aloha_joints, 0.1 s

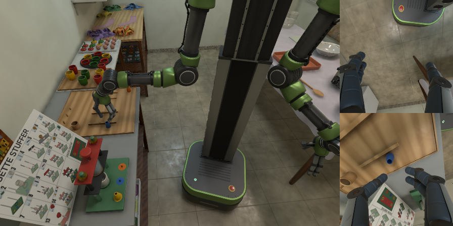R joints 71 0 93 -9 -53 -151, 242 -651 106, 17 0 -98, 6 100 1, 38, tips 0 -28 145, 12 27 147, -12 27 146. L joints 47 -18 90 -28 -100 -45, 170 390 -12, 0 0 -100, -100 0 0, 126, tips 0 75 145, 12 -74 147, -12 -74 147. Torso joints 781. Base. Camera 817 -128 809, -68 -20 -70, -26 97 -2
[0.817, -0.313, 1.566, -0.492, -1.751, -0.779, 1.00, 0.000, 0.075, 0.145, 0.012, -0.074, 0.147, -0.012, -0.074, 0.147, 1.231, -0.001, 1.622, -0.156, -0.932, -2.629, 0.30, 0.000, -0.028, 0.145, 0.012, 0.027, 0.147, -0.012, 0.027, 0.146, 0.781, 0.000, 0.000, 0.000]

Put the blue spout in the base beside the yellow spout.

[0.817, -0.312, 1.565, -0.492, -1.751, -0.779, 1.00, 0.000, 0.075, 0.145, 0.012, -0.074, 0.147, -0.012, -0.074, 0.147, 1.277, 0.035, 1.516, -0.104, -0.837, -2.718, 0.30, 0.000, -0.028, 0.145, 0.012, 0.027, 0.147, -0.012, 0.027, 0.146, 0.781, 0.000, 0.000, 0.000]
